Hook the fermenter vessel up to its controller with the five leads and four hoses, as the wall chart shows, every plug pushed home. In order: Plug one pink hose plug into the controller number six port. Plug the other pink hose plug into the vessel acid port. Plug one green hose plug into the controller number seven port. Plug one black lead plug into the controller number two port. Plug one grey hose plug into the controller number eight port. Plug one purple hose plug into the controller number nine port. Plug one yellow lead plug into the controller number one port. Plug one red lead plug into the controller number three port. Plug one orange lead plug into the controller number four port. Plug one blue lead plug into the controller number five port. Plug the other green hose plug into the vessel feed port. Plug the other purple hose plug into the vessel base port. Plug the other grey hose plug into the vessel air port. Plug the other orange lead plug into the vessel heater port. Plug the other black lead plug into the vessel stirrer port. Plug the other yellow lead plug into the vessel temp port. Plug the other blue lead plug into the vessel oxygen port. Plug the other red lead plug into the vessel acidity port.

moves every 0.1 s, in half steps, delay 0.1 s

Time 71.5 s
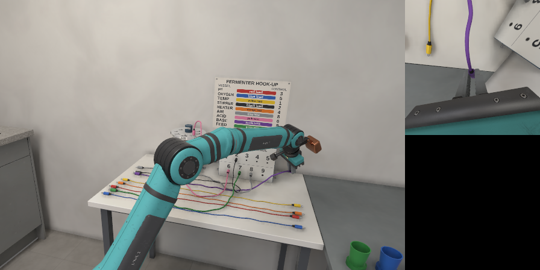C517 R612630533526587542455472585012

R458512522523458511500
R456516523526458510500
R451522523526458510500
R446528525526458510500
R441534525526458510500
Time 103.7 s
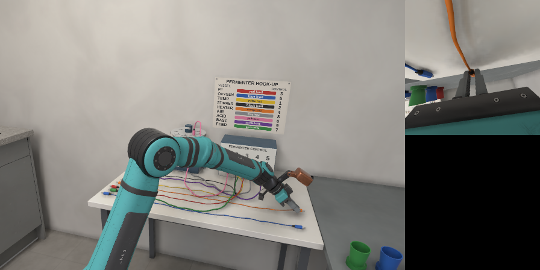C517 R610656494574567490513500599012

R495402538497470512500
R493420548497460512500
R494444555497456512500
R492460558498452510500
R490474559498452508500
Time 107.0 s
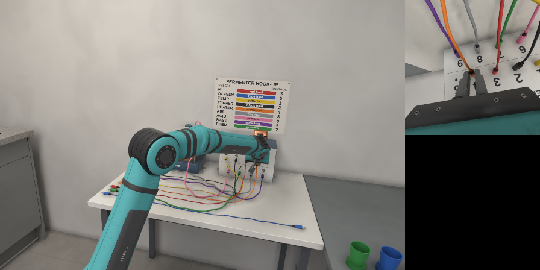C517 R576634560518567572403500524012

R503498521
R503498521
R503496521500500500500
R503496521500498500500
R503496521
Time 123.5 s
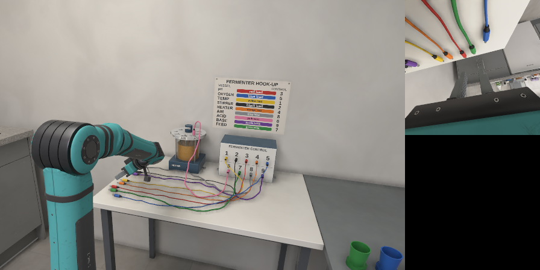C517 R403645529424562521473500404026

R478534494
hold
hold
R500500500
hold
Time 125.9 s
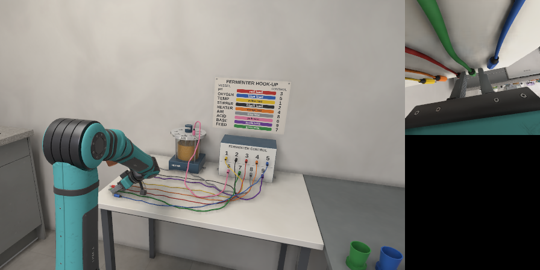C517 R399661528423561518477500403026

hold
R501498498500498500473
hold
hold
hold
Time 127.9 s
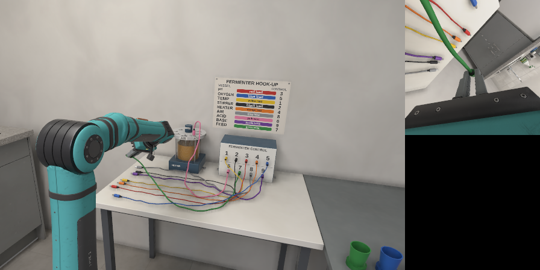C517 R417620542428563529439463430011

R551452537471540510500
R551454537471540510500
R550454539473538511500
R552456540473538511500
R550456539472538513500
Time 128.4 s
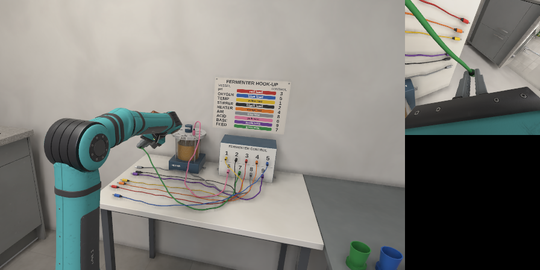C517 R428611550432564535427446458011

R550458539472540513500
R550458539472540513500
R552458540474540512500
R552460540473538514500
R550462539473538514500
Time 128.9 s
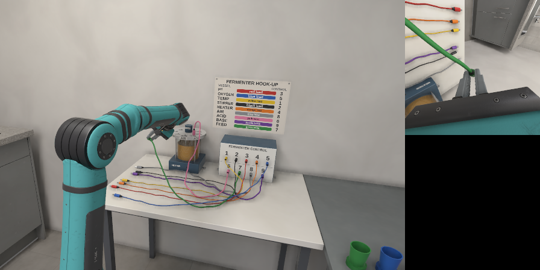C517 R438603558436565541426433491012

R550462539473538514500
R550462539473540514500
R549464541473540514500
R551466542475540515500
R549468541475540515500
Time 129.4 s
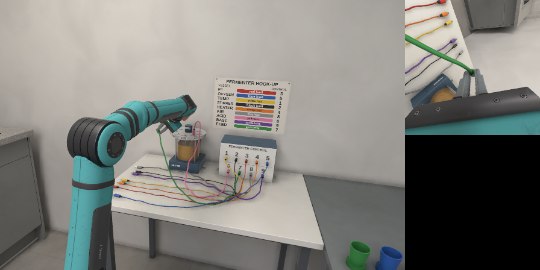C517 R449596567441567545435428524012

R542472533479532512500
R525482521487520509500
R512490508494510504500
hold
hold
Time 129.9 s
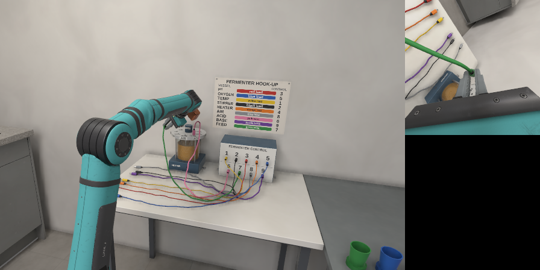C517 R455592572444568547446427542011

hold
hold
hold
hold
R497498496
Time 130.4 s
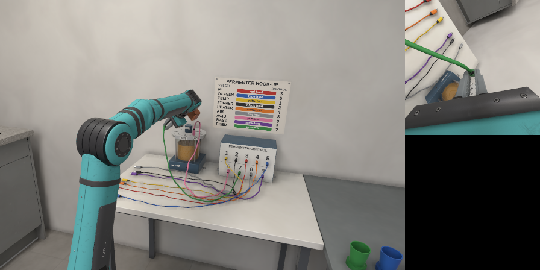C517 R455592572445568548446427542011

hold
hold
hold
hold
R515490511493512506500
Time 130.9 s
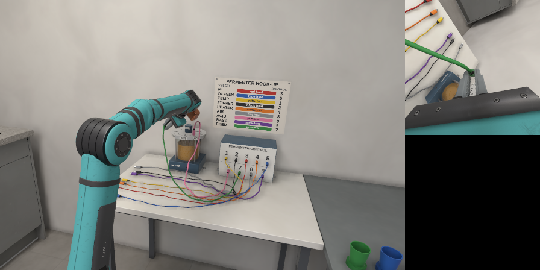C517 R455592572445568548446427542011

R530482525484524510500
R542476538478534514500
R547474542476538517500
R547474540476540517500
R547476540476540517500
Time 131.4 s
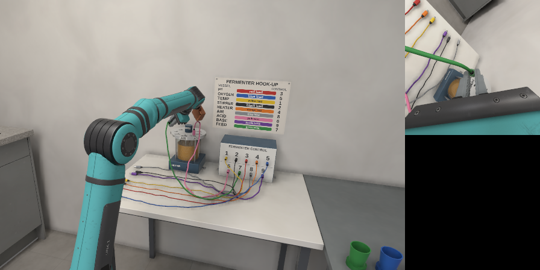C517 R462589578448570549461429560012

R546478539476540517500
R545480541476540517500
R543482540478542518500
R543484540478542518500
R544484538478542518500
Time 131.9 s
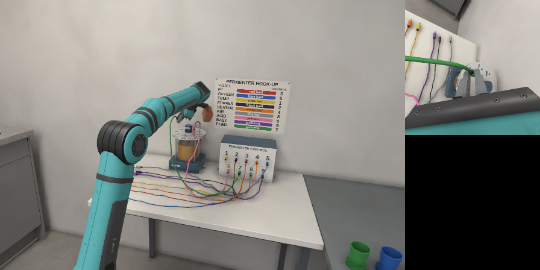C517 R471585587453572551490438578012

R544486538479540517500
R541488539480540519500
R539490539480540519500
R539492539480542519500
R539492539482542520500
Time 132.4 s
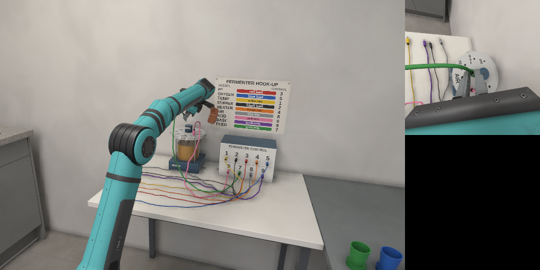C517 R480583595459574553521451585012

R537494538482542518500
R537496538482542518500
R535498539482542520500
R535500539482542520500
R533502538483542521500
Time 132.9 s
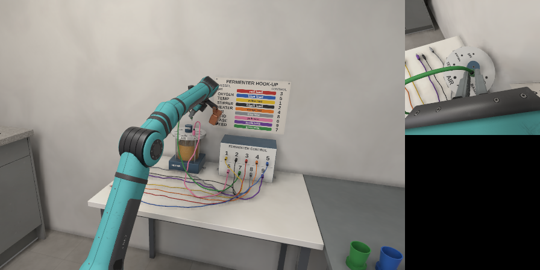C517 R488583603465576555552467579012

R534504536483542521500
R532508535486542520500
R532514535486542520500
R529522536486542520500
R529528536486542520500
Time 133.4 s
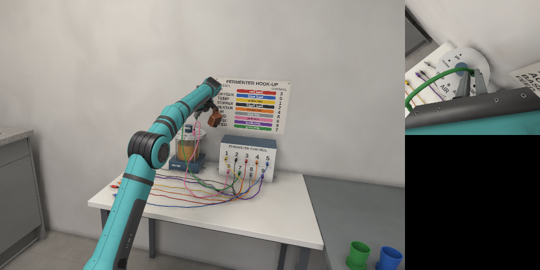C517 R495585611470577556577485563012

R526546534486538520500
R521558530490534517500
R513562519492524512500
R505552509497516507500
R499532502
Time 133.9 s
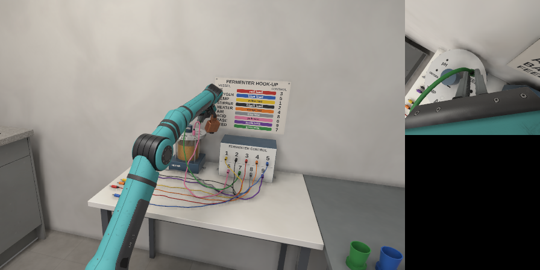C517 R500596617474578556590499543012

hold
hold
hold
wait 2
R499504497498500499500
R498512499
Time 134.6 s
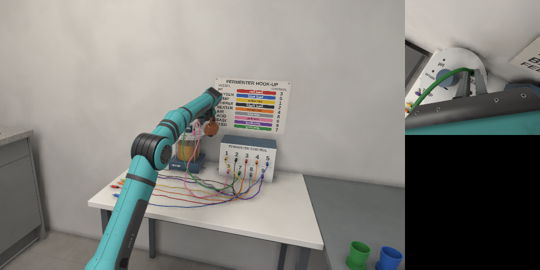C517 R500599617475578557591500541011

R498518499
R498520499
R499520497
R499520497
R498520499498500499500
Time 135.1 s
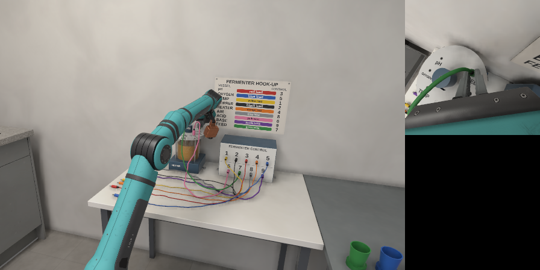C517 R500602617475579556591500541011

R499526502496500500500
R498532504494500499500
R497534505494500499500
R497540507492500498500
R498546510
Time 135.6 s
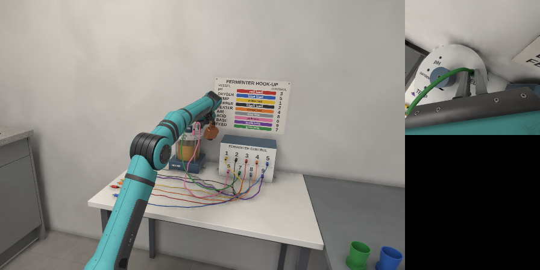C517 R500604617475578557591500541011

R498546510
hold
R498536508492500498500
hold
hold
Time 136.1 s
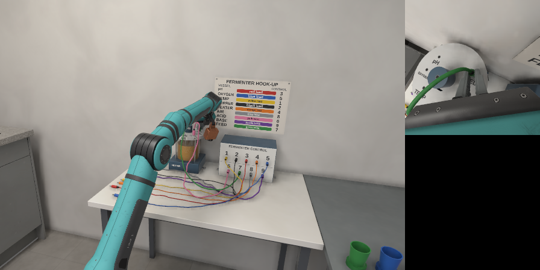C517 R500605618475579556591500541012

R497536507494500499500
hold
R497526505496500500500
R500506500498500499500
R499496497500500500500
R499494497
hold
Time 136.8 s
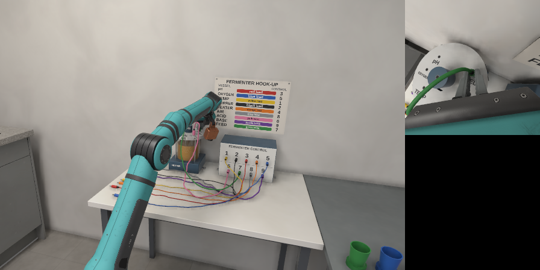C517 R500605618475579556591500541012

hold
R499494497502500501515
hold
hold
hold
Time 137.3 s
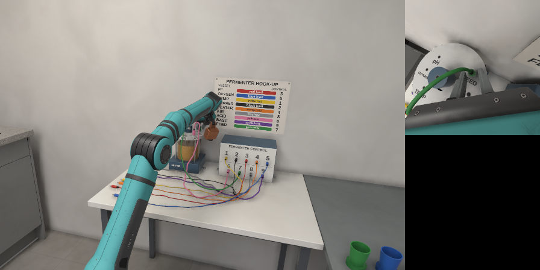C517 R500605618474579556591500541027

R499494497
R502480490501498498500
R504460482504496497500
R502436472508488493500
R498418466513478486500
R491416467518468482500
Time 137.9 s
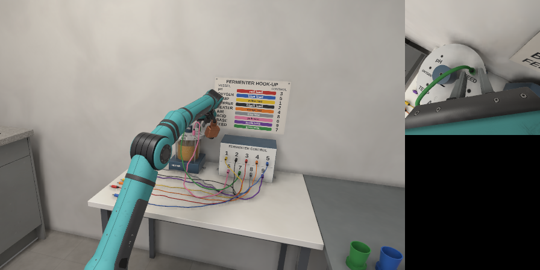C517 R501600615474578557590498543027

R483424470519462478500
R478440476519460478500
R474450481520460476500
R469456481522460477500
R467462482522460477500
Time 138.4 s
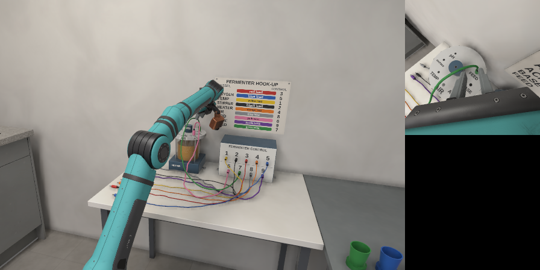C517 R498586610471575559575480563027

R466468484522460477500
R465474486519460478500
R465476486519460478500
R462478482522460477500
R462484482522460477500
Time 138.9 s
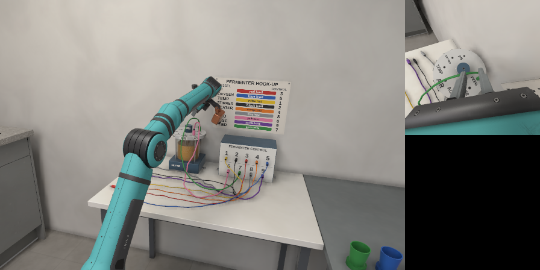C517 R491580607465572561550459576027

R460488481522460477500
R460492481521460479500
R458496480521458479500
R457500479521460479500
R457502479522460477500
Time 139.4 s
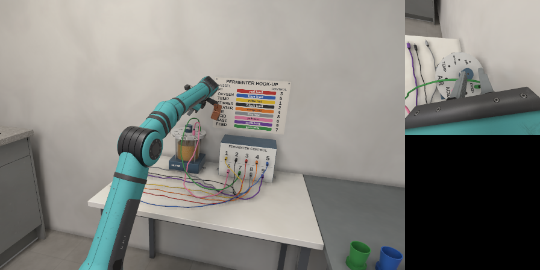C517 R483578604459568560520442579027

R457504479522460477500
R456506477523460480500
R456512477523460480500
R456516477523460480500
R456516477523460480500
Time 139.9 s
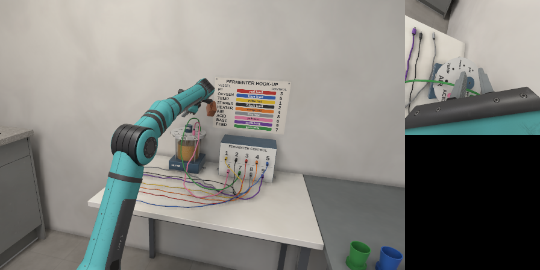C517 R475580600452566558488430570027

R454518476523460480500
R454522476523460480500
R452526475525460481500
R452526475525460481500
R452526475525460481500
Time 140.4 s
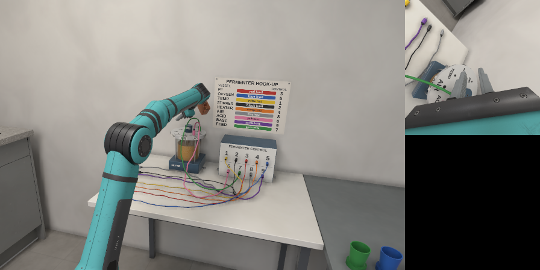C517 R466585596446564554460424550027

R454530476525460481500
R454532476526460482500
R452532475526460482500
R452534475526460483500
R452536475526460483500
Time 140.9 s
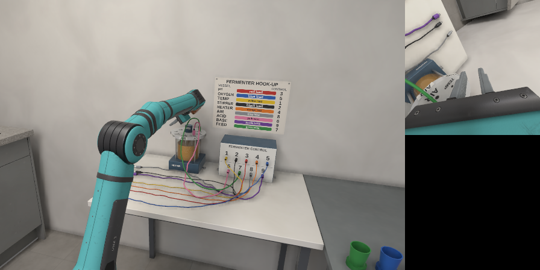C517 R456591591440563549439424522027

R454538476526462483500
R454538476527462484500
R454538476527462484500
R454540476527460484500
R453544478527460484500
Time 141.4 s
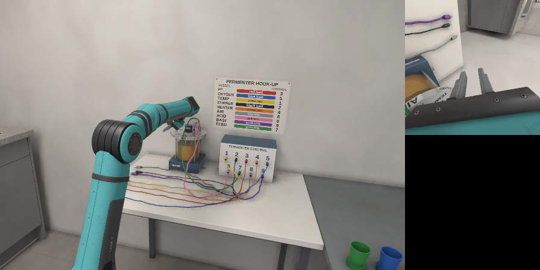C517 R447599587434561544429431490027

R453544478529460485500
R453546478529460485500
R456546477529460485500
R455546479528462487500
R455548479528462487500
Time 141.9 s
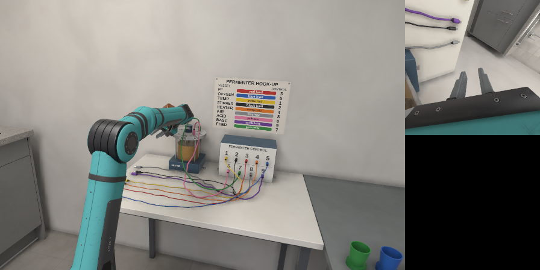C517 R437609583430561537429444457027

R455548479528460487500
R457550479528460487500
R457550479530460488500
R456554481529460490500
R456554481529460490500
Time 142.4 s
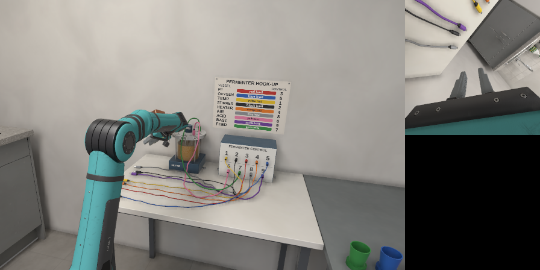C517 R428619579426561529441463429027

R458560482529460490500
R458562482529460490500
R456570481528460491500
R458576482528462491500
R462586482528464493500
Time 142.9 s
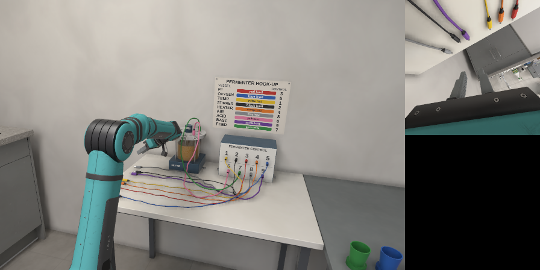C517 R419632576424561521462484409027

R466590484525468494500
R475582488517476497500
R484564492510486498500
R493540497
hold
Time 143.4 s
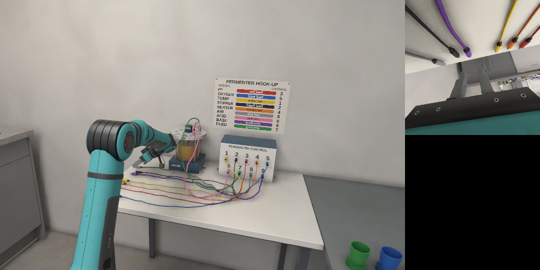C517 R413649573422561515481499402027

hold
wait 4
R502496496
hold
R504496497
hold
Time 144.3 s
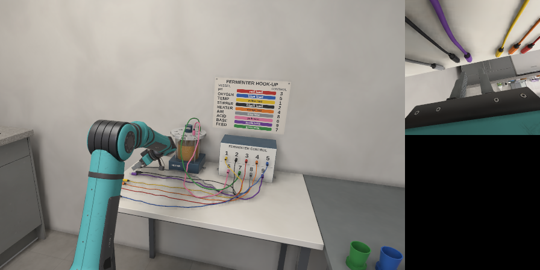C517 R413651573422561515481500402027

R501496498
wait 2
R501510498
R501524498
R498540499
R498546499
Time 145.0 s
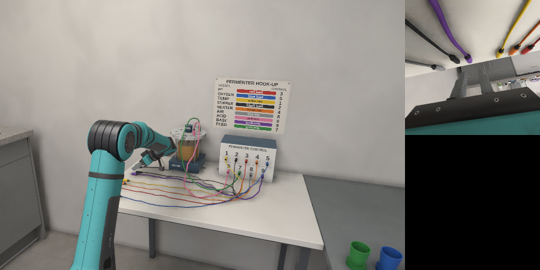C517 R413653573422561515481500402027

R498542499
R501532498
R501520498
hold
hold
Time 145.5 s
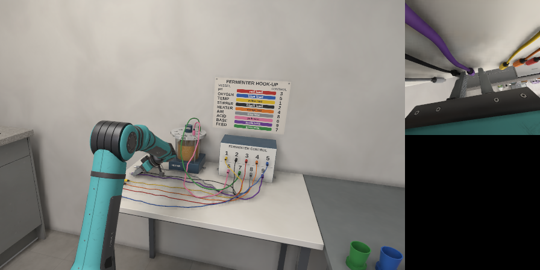C517 R413661573422561514481500402027

hold
hold
R499496497500500500473
hold
hold
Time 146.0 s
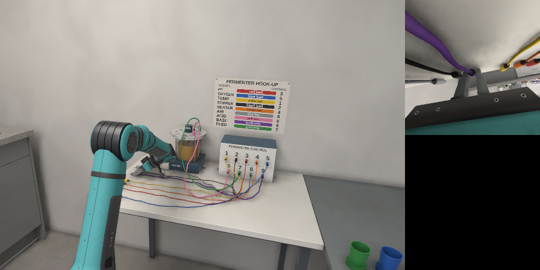C517 R413661573422561514481500402014

hold
R501488498
R501470498
R504442497503498499500
R508410497504496495500
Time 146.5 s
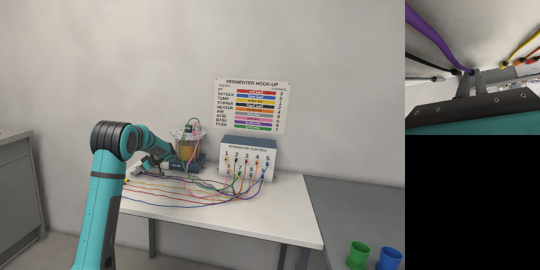C517 R412659573422562514481500402012

R516386499507494490500
R527370499511492485500
R538366500515490478500
R551370504520486472500
R559380506523484466500
